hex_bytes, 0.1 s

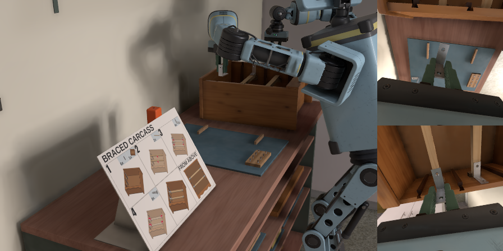R 425 503 2243, -1 100 -1, -92 0 39, 19. L 130 474 1869, 0 100 0, 83 0 -56, 19. Base. Camera 750, -1 36 93, 100 2 0

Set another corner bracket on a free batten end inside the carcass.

800800800800800800FF2800800800800800800FEE8057BF7E9
